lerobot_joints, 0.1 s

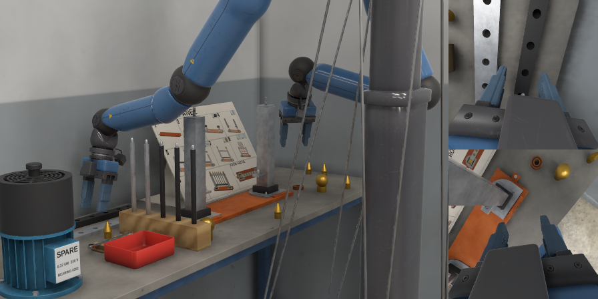R joints -16 -33 139 -19 -95 56, 282 -234 182, 26 -26 -93, -70 -72 0, 56. L joints -2 32 44 -15 -77 94, 603 254 45, 0 26 -97, 100 -3 -1, 54. Torso joints 717. Base. Camera -693 1417 483, 59 -79 -17, -80 -60 -1
{"right_j1.pos": -15.6, "right_j2.pos": -33.1, "right_j3.pos": 139.3, "right_j4.pos": -18.9, "right_j5.pos": -94.7, "right_j6.pos": 56.4, "right_grip.pos": 59, "left_j1.pos": -2.1, "left_j2.pos": 32.0, "left_j3.pos": 44.2, "left_j4.pos": -15.3, "left_j5.pos": -77.1, "left_j6.pos": 93.8, "left_grip.pos": 58, "t1.pos": 717.2, "forward.pos": 0.0, "left.pos": 0.0, "turn_left.pos": 0.0}

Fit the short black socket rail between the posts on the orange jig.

{"right_j1.pos": -15.6, "right_j2.pos": -33.2, "right_j3.pos": 139.2, "right_j4.pos": -18.9, "right_j5.pos": -94.6, "right_j6.pos": 56.3, "right_grip.pos": 59, "left_j1.pos": -1.9, "left_j2.pos": 34.0, "left_j3.pos": 36.5, "left_j4.pos": -16.1, "left_j5.pos": -71.2, "left_j6.pos": 95.4, "left_grip.pos": 15, "t1.pos": 717.3, "forward.pos": -0.2, "left.pos": 0.0, "turn_left.pos": 0.0}
